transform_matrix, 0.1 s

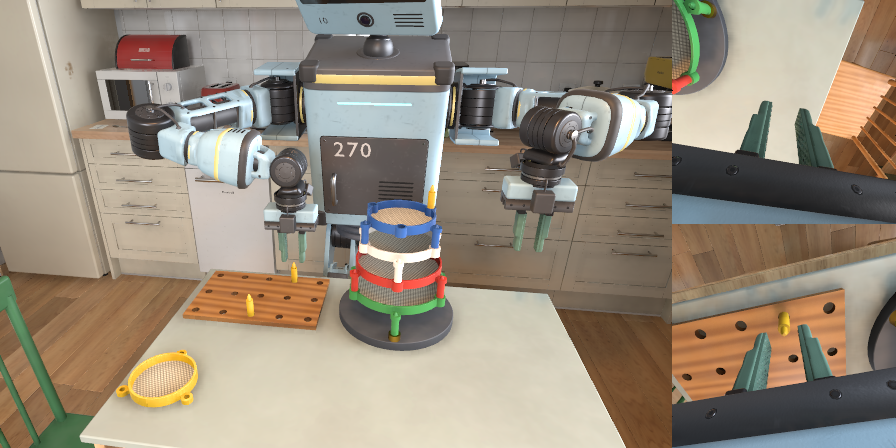R 307 -160 186, 1 1 -100, -2 100 1, 30. L 406 306 302, 0 0 -100, 0 100 0, 26. Base. Camera 1178 65 673, -90 -13 -41, -14 99 0
right matrix: -1.000 -0.020 0.006 0.307 -0.020 1.000 0.006 -0.160 -0.006 0.006 -1.000 0.186; gripper: 0.030
left matrix: -1.000 0.004 0.002 0.406 0.004 1.000 0.004 0.306 -0.002 0.004 -1.000 0.302; gripper: 0.026
base: 0.000 0.000 0.000

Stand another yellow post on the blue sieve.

right matrix: -1.000 -0.011 0.004 0.307 -0.011 1.000 -0.003 -0.160 -0.004 -0.003 -1.000 0.165
left matrix: -1.000 0.005 0.003 0.407 0.005 1.000 0.005 0.306 -0.003 0.005 -1.000 0.301
